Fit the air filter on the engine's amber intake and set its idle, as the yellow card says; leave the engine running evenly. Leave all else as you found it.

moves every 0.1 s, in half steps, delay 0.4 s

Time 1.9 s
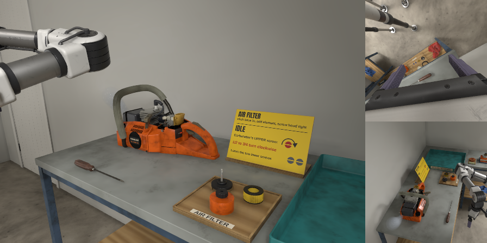C514 R356540441500600500449500586110e442497418

hold
B505503500
B516509498
B530517497
B540523496
B543525496
B538521496
B526514497
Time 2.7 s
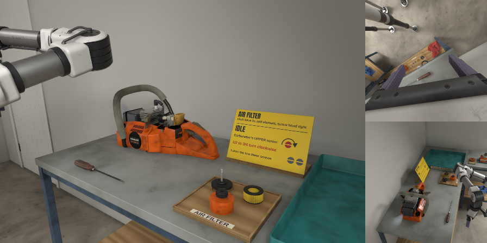C514 R358540444500600500449500586110e444497420

B511506499
hold
hold
hold
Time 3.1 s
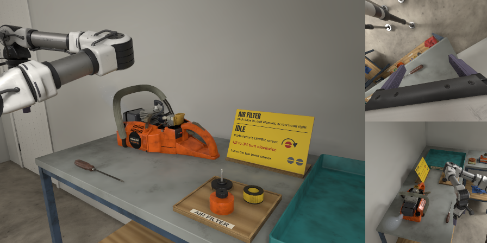C514 R370541461500600500450500587110e455497435

hold
hold
hold
R526502491500506500500
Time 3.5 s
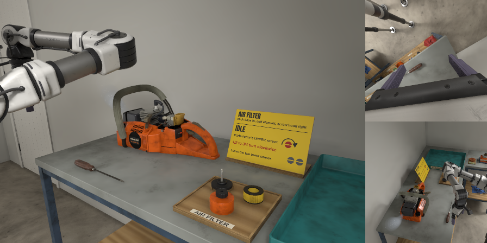C514 R370540462500600500450500587110e457497438

R554502480500512500500
R575502470500516500500
R585504467500518500500
R594506465500522500500e569498399
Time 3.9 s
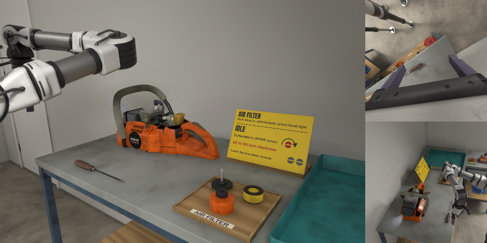C514 R371540462500600500451500587110e457497438

R601506461500524500500e568490379
R604504459500524500500e559502376
R607504459499522498500e551514375
R605506460499522498500e538494363
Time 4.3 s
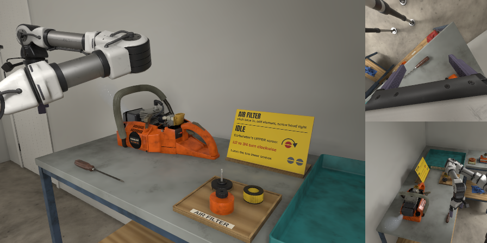C514 R384541457500600500460500592110e468499425

R605506460499524498500e527496362
R605504460499524498500e519514371
R605504460500524500500e505510370
R605506460500524500500e492494370
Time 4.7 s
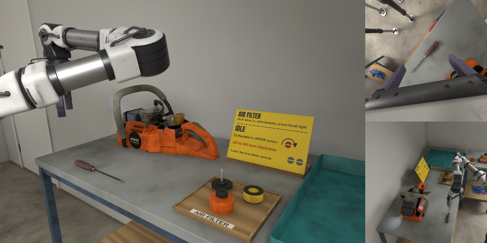C514 R409542447500600500478500598110e481500399

R605506460499524498500e487500383
R604504461499522498500e480498393
R605506460500522500500e469490403
R605504460500524500500e471498414
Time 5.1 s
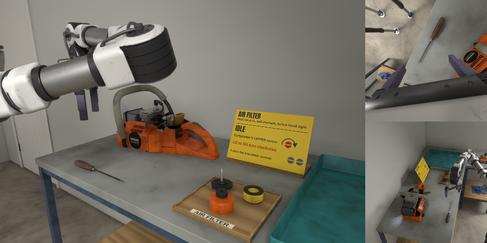C514 R431543439500600500496500600110e485501370

R605504460499524498500e477512430
R607506462500524497500
R605506460499524498500
R605506460500524500500e481506459
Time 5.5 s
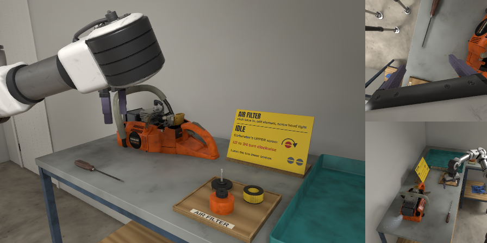C514 R454545430499600500513500599110e480500346

R604506461500524500500e476478465
R604506461499522498500e479474476
R605504460500522497500
R607504462500524497500
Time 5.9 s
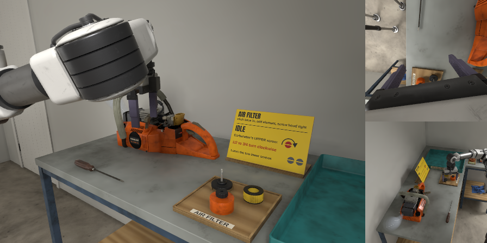C514 R476546422500600500530500595110e476503333

R604504461499524498500
R595506464499522498500
R585504470500518500500
R573504475502516499500
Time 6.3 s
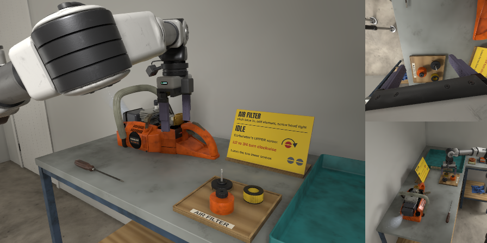C514 R498547413500600500546500589110e472501327

R560502481500514497500
R534502487
hold
hold
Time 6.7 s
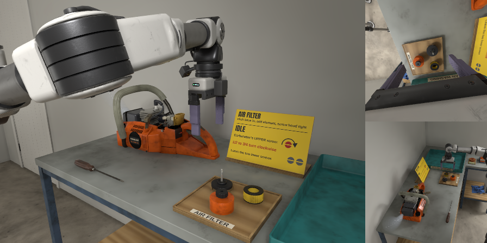C514 R516548406499600500558500582110e472502328

R500500503500500500500
hold
R500500500
R500502500500500500464
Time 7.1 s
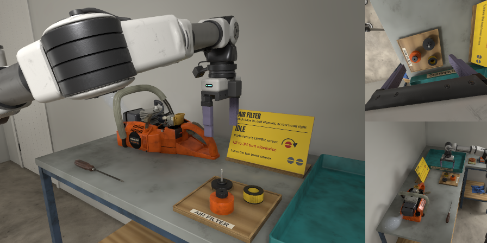C514 R524548404500600500563500578110e473502329

R500516503
R501534507
R501556510500498500500
R500570513
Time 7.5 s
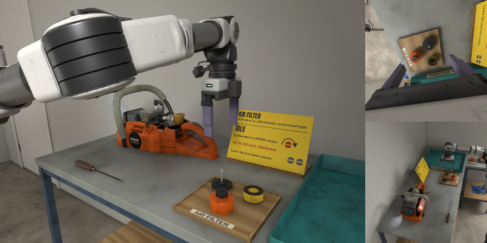C514 R524548404500600500563500578110e473502329

R500576513500498500500
R502572514
R501556510500498500500
R501538507
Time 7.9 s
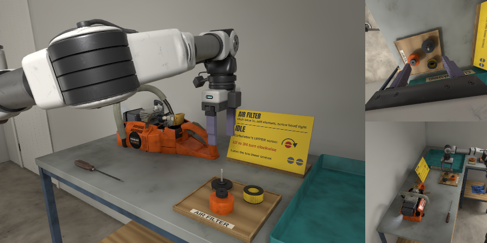C514 R524557405500600500562500578074e474506329

R500518503
hold
R500500500
hold
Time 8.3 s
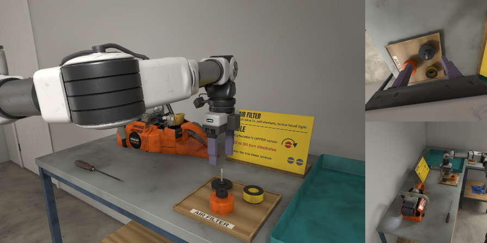C514 R524570408500600500561500579074e476513331

hold
R500518500500496500500
R500538500500494500500
R500560500500492500500
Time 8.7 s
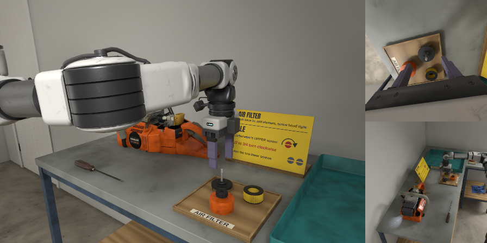C514 R524572408500600500561500579074e476514331

R500570500500494500500
R500562500500496500500
R501544502
R498522501
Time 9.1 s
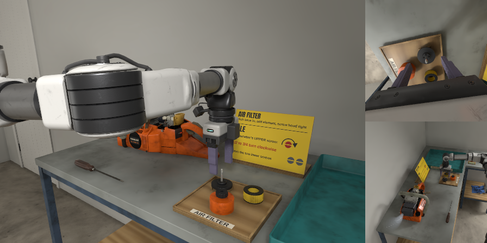C514 R525577408500600500559500581074e476516331

hold
R500500500
R502500499500500500471
hold
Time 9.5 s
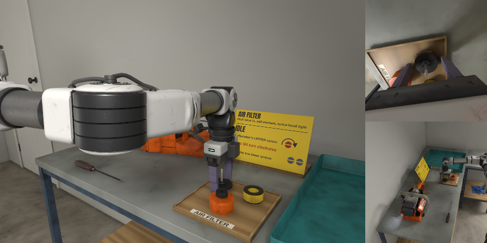C514 R525589408500600500557500582074e476522331

hold
hold
hold
hold
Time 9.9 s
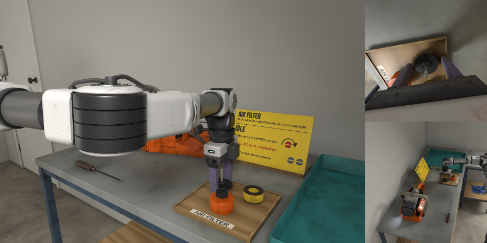C514 R525589408500600500557500582074e476522331

hold
hold
R500496500
R500482500e500486500
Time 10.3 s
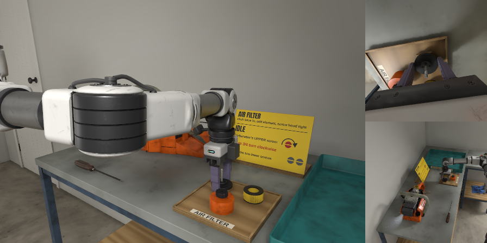C514 R525589408500600500557500582056e476522331

R500464500e500470500
R500452500e500456500
R498450501e500452500
R500450500e500452500
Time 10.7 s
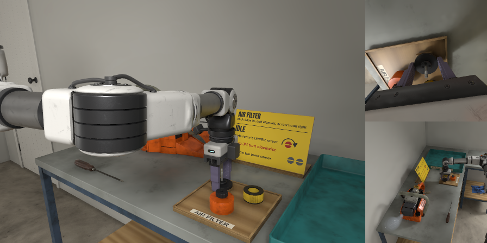C514 R525588408500600500557500582056e476522331

R500456500e500456500
R500466500e500462500
R500482500e500474500
Re500492500
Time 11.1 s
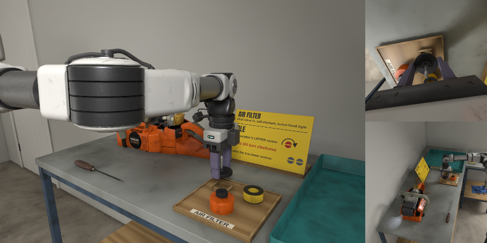C514 R524578408500600500557500582056e476514331

Re500500500
hold
hold
R493486516500510500500
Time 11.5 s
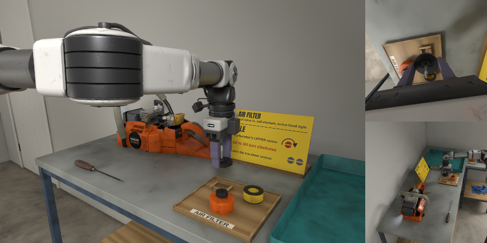C514 R525572408500600500557500582056e476506331

R486472536500522500500
R480454557500534500500
R475442569500544500500
R471436577500548500500
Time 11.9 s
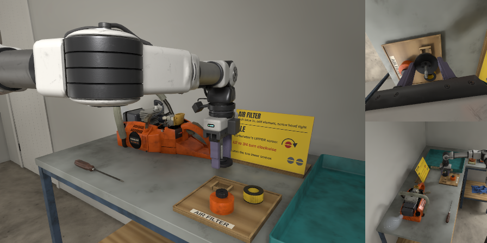C514 R525572408500600500557500582056e476506331

R469436581500550500500
R471440583500550500500
R469442584500550500500
R468446585500552500500
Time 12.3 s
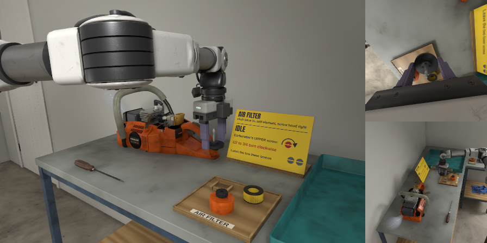C514 R520562421500600500577500564056e480501338

R469446587502552499500
R468452588502550499500
R467456591500550500500
R467462594500552500500
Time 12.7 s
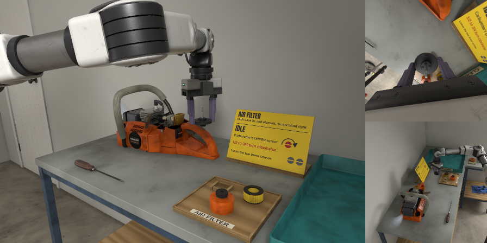C514 R513549438500600499595500532056e484494351

R466470595500552500500
R464478596502552499500
R463486598502552499500
R464494596502550499500
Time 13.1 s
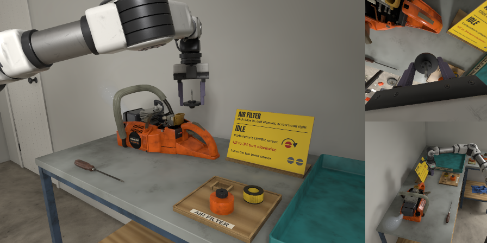C514 R506539457500600499600500495056e485487367

R467500591500546500500
R474502572500536500500
R482502550502526499500
R491502526
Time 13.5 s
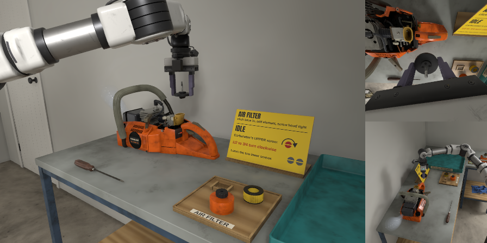C514 R498535478500600500591500458056e484483386

hold
R500500500
R502500499500500500500
hold
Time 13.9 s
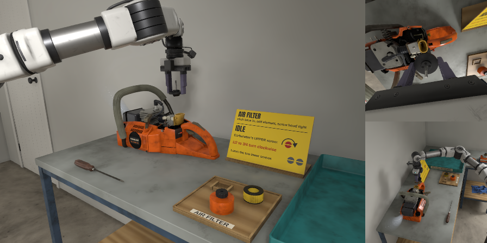C514 R493536492500600500578500438056e480483401

R500500500
hold
hold
R501516504
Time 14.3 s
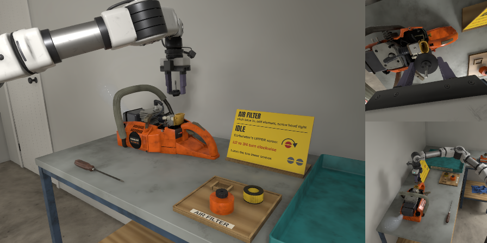C514 R493536492500600500578500437056e480483402

R505534509
R509556516500498500500
R510566518
R506568513500498500500
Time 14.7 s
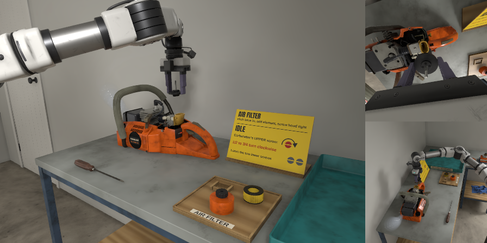C514 R493536492500600500578500437056e480483402

R504560505500498500500
R501544502
R500530500
R499516498
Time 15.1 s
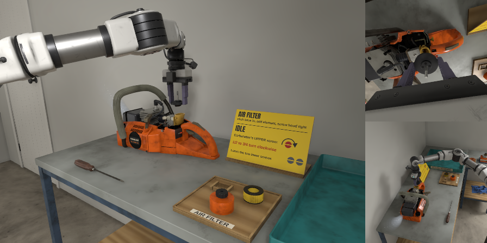C514 R495548495500600500579500438056e480489405

hold
R496504498
hold
R496506498
